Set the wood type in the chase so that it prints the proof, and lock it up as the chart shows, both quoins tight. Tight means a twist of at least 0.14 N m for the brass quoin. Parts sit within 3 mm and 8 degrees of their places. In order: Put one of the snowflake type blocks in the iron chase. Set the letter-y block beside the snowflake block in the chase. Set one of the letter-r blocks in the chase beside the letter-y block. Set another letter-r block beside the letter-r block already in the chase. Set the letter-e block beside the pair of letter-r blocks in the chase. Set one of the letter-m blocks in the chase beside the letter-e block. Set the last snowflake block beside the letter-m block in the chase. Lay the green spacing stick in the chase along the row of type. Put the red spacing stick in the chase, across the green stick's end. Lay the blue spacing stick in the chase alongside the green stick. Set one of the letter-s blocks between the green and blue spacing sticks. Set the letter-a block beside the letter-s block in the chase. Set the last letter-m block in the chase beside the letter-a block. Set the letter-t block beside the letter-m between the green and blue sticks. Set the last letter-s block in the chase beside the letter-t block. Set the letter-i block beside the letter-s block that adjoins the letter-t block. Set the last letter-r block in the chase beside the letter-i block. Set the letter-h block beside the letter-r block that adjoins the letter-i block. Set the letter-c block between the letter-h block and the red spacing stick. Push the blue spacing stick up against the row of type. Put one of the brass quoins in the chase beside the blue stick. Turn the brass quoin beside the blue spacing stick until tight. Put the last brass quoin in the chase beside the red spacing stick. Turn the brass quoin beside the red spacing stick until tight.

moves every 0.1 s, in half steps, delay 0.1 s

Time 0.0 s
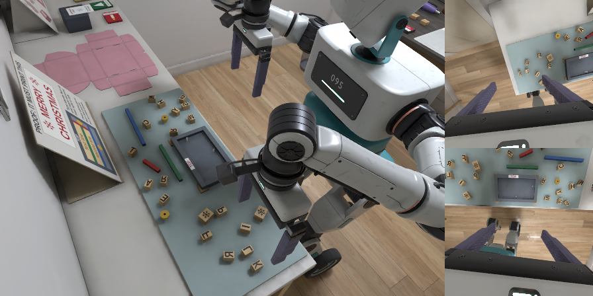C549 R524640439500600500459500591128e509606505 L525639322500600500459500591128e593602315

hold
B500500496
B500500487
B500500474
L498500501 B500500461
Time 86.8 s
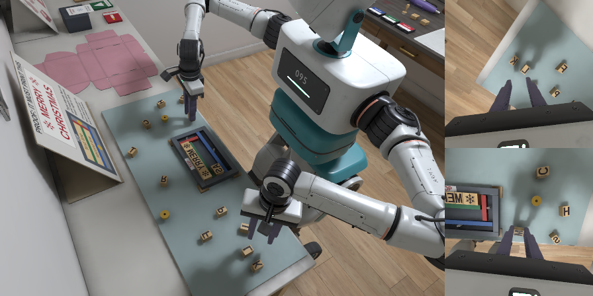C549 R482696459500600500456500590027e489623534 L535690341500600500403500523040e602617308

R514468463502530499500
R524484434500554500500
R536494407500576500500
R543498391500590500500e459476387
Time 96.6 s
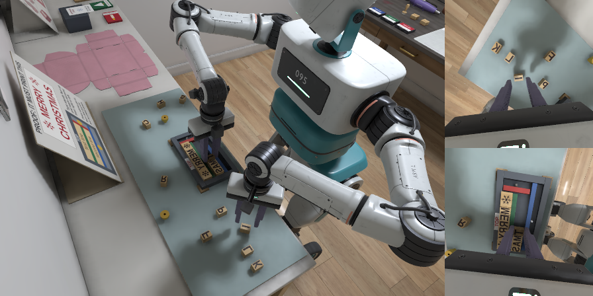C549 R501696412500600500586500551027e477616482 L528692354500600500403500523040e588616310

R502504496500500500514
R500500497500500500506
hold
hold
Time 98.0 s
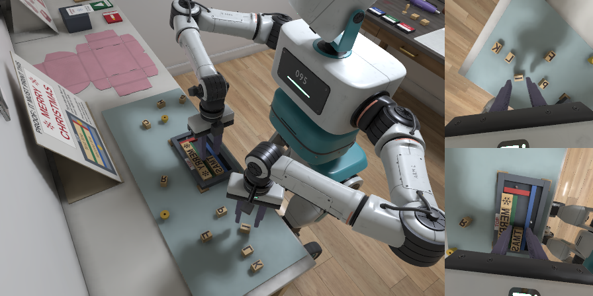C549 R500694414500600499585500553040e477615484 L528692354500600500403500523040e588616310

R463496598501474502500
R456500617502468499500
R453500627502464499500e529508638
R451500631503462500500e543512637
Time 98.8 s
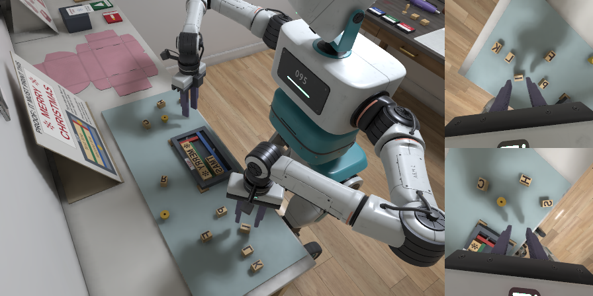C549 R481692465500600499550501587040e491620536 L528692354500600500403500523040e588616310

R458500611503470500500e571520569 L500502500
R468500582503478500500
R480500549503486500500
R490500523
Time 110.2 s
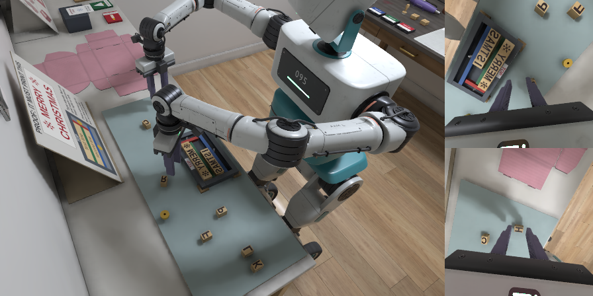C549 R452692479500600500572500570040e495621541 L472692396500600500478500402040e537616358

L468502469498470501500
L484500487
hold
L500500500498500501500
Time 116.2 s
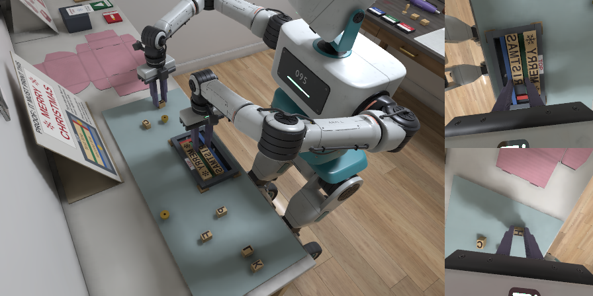C549 R453699479499600500571501570027e494623541 L494697423500600500414500449033e536615362

R503458498 L511476488
R508454491502502499500 L526478474500500500514
R523466468502504499500 L547482450500500500506
R539484446500506500500 L568488428
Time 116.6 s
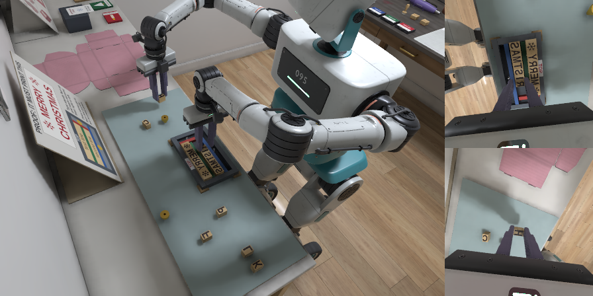C549 R453691478500600500572500570027e495621541 L497693420500600500414500449030e538612358

R555494425500510500500 L584490413
R567498411499512498500e467484449 L592490406
R572500404499512498500e464478439 L592490404
R573500403499514498500 L592490404498500497494
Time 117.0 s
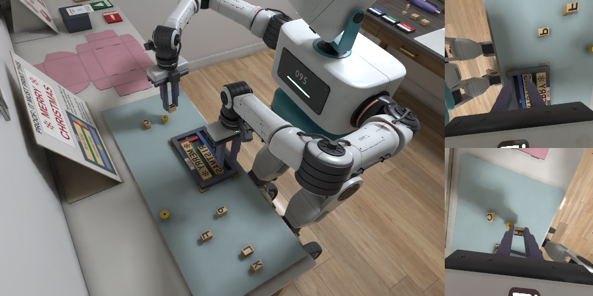C549 R467689460500600500577500564027e489619533 L516690400499600501414499449036e550608337

R573500403499514498500 L587490410e594490422
R572502404499514498500 L579492419e594494435
R568500409497512500500 L558494441500500497500
R560500421498510501500 L535496464
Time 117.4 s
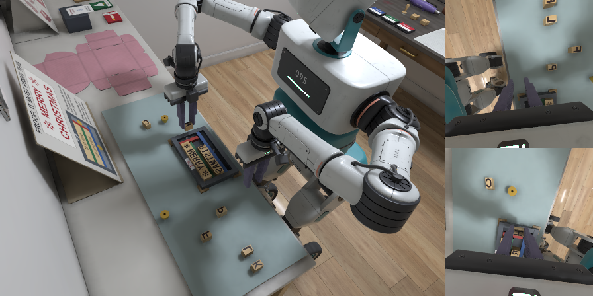C549 R483689439500600501583500555027e481615516 L534688381499600500414499449030e571606320

R542502443500508500500 L516498482
R524504466499506498500
R510506484 L500500500
R502506496
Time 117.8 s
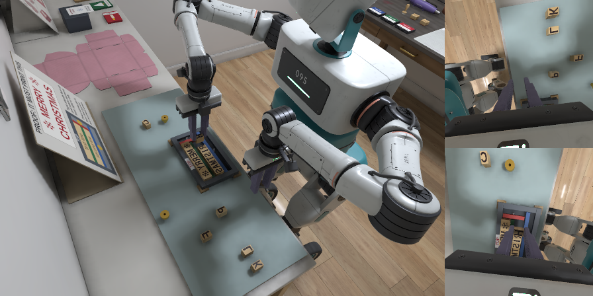C549 R491690428500600500586500551027e478613501 L537687378500600500414500449030e578607316

hold
hold
hold
R500506500
R500512500
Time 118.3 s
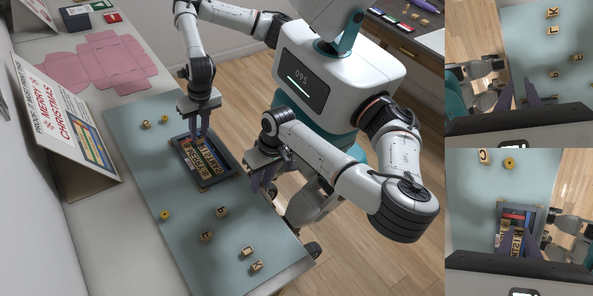C549 R491690428500600500586500551027e478614501 L537687378500600500414500449030e578607316

R502520499
R503526500
R500526500
R500520500
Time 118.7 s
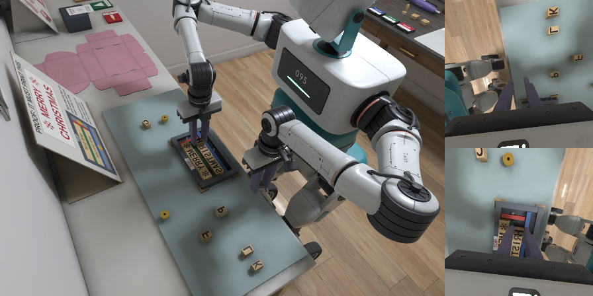C549 R492695428500600500586500551027e478616500 L537687378500600500414500449030e578607316

R502512499
R502504496500500500515
R500500497500500500506
hold
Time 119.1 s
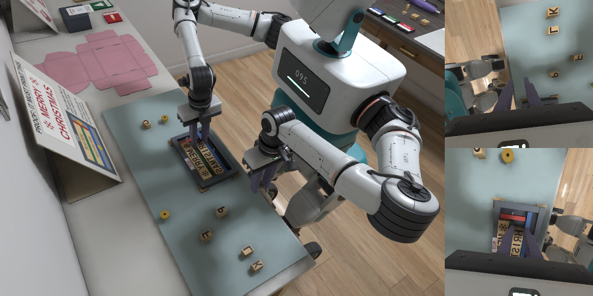C549 R492697427500600500586500551027e477617500 L537687378500600500414500449030e578607316

hold
hold
hold
hold
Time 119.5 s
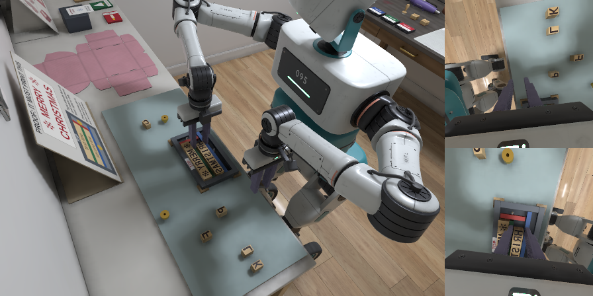C549 R492697427500600500586500551033e477617500 L537687378500600500414500449030e578607316

hold
R502490499
R498480501500500500507
R488478507500510500500
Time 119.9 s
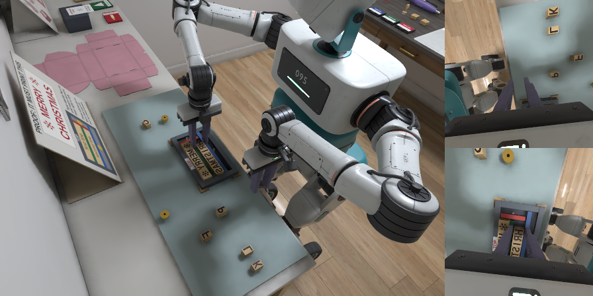C549 R492696427500600500586500551033e477617500 L537687378500600500414500449030e578607316

R474480516500522500500e505486519
R449488526500542500500e506492533
R426496539500560500500e509496544
R412500547500574500500e510504548
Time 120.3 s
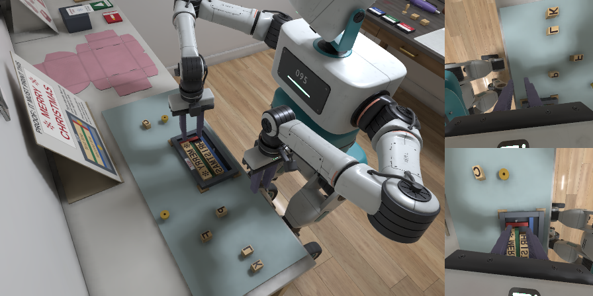C549 R483692431500600500596500529040e478615504 L537687378500600500414500449030e578607316

R403500549500580500500e511506545
R400500551500582500500
R402500553501582502500
R408500551501576502500
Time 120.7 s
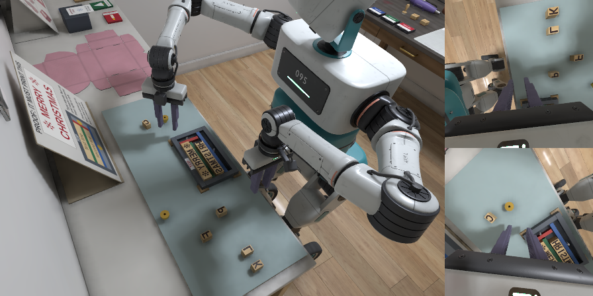C549 R462692442501600500595499468040e480616514 L537687378500600500414500449030e578607316

R417500543501568502500
R438500532501550502500
R464500519501530502500
R483500508501514502500
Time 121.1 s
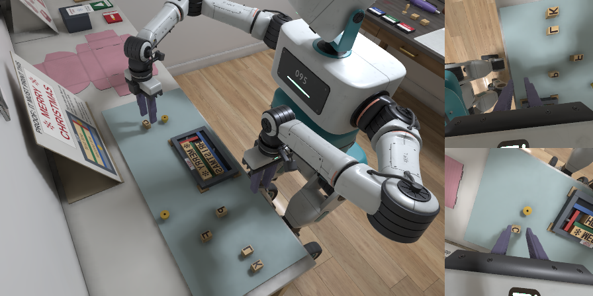C549 R446692451501600500571499430040e481617517 L537687378500600500414500449030e578607316

hold
hold
hold
R500510500498500501500
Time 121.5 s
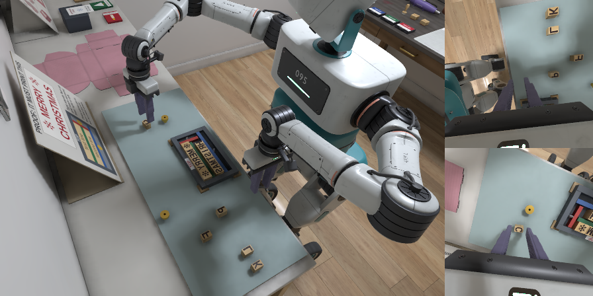C549 R445692452500600500568500427040e481617517 L537687378500600500414500449030e578607316

R499522498498502501500
R499526498
R500524500
R500520500
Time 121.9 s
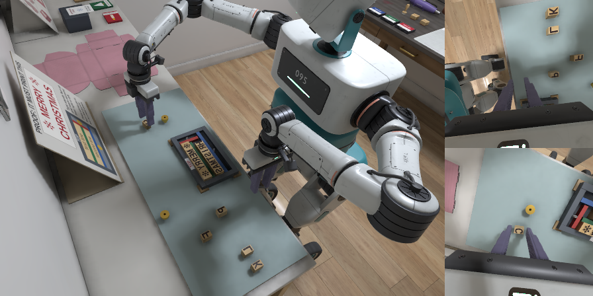C549 R445697451500600500568500426040e481619517 L537687378500600500414500449030e578607316

R500516500
hold
hold
R500500500500500500483
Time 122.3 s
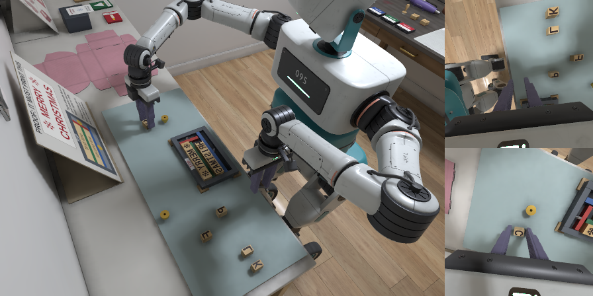C549 R445700451500600500568500426040e481620516 L537687378500600500414500449030e578607316

R500500500
hold
hold
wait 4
R500486500
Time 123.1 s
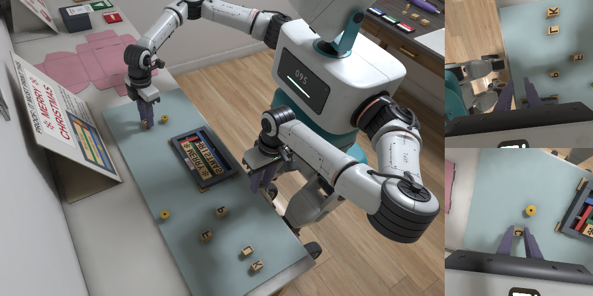C549 R445700451500600500568500426027e481620516 L537687378500600500414500449030e578607316

R500472500e502482499
R504458499500496500500
R513454494500490500500
R532466485502472499500
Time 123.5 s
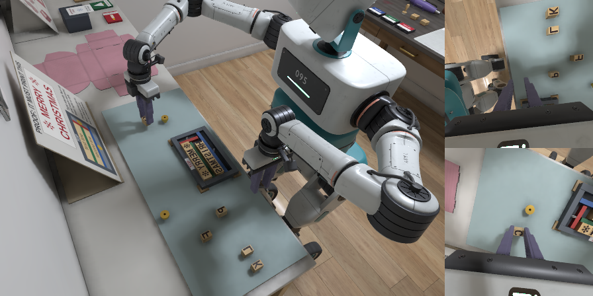C549 R445694451500600500569500427027e481617517 L537687378500600500414500449030e578607316

R556484473502450499500
R581494463500430500500
R599498457500414500500
R605500452499408498500e495490481
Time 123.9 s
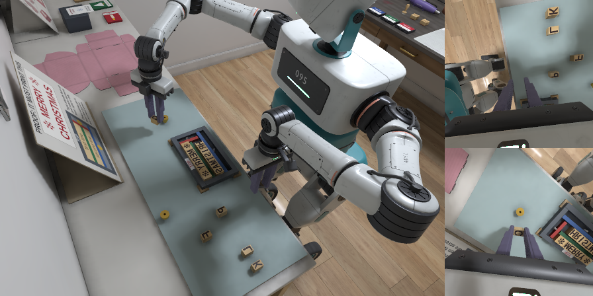C549 R457689446499600500590501456027e481615517 L537687378500600500414500449030e578607316

R605502452500408497500
R597500455500414497500
R587500461500424497500
R563502473499444498500
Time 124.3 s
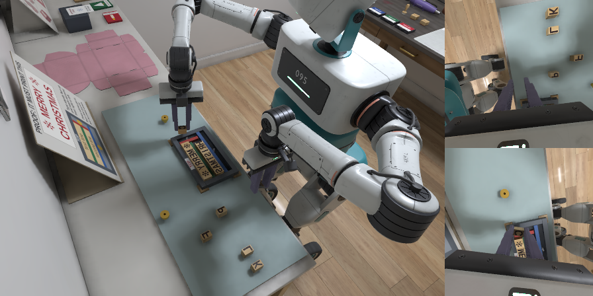C549 R479689436499600500597501524027e480614510 L537687378500600500414500449030e578607316

R537504483499466498500
R517506492499486498500
R506506498
R500504500500500500500
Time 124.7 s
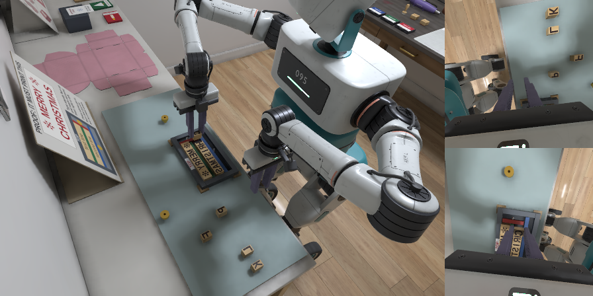C549 R489690432500600500586500551027e479614506 L537687378500600500414500449030e578607316

hold
hold
hold
R500506500
R500512500
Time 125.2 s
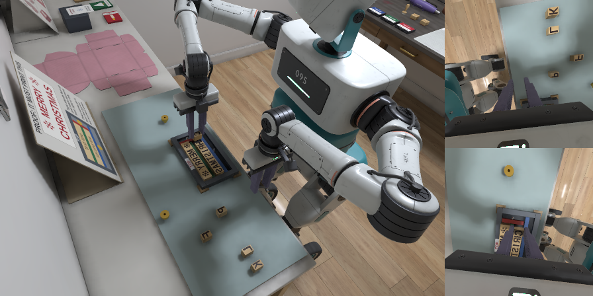C549 R489690431500600500586500551027e479614506 L537687378500600500414500449030e578607316

R500522500
R500528500
R500526500
R502520499
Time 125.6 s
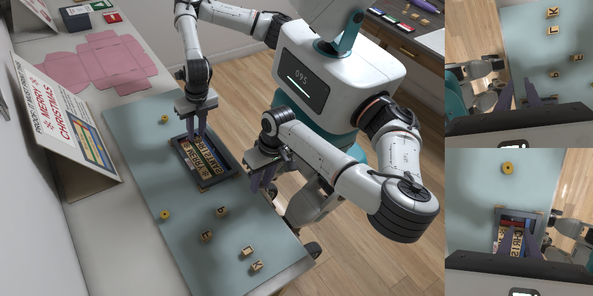C549 R489695431500600500586500551027e478616505 L537687378500600500414500449030e578607316

R502512499
R502504496500500500515
R502500496500500500506
hold
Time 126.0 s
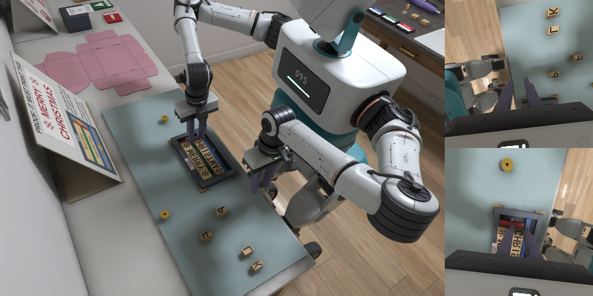C549 R489698431500600500586500551027e478618504 L537687378500600500414500449030e578607316

hold
hold
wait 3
R500490500
R498480501500498500497
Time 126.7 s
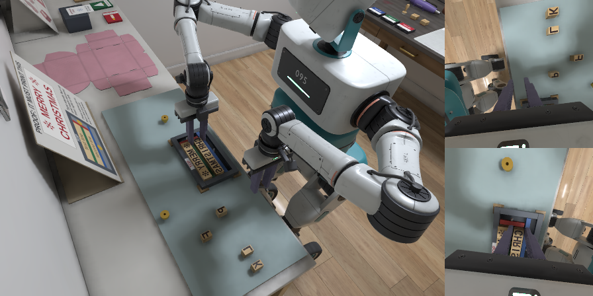C549 R489698431500600500586500551033e478618504 L537687378500600500414500449030e578607316

R495474509500490500500 L500502503
R489476519500476500514e507482522 L497502505
R479482535500452500506e510492538 L491506515
R467488549500430500500e514504553 L486508524
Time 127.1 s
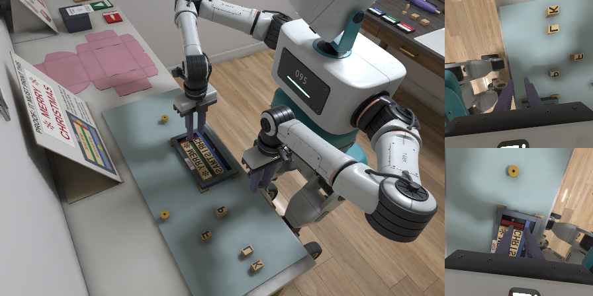C549 R488693433500600499581500559030e479615507 L537687379500600500414500449030e577607316

R460490562500414500500e519508559 L475510543
R458490567503406500500e521510565 L463510563
R457490568501402502500e526510564 L447510588
R457490568500404500493e529510562 L435512608
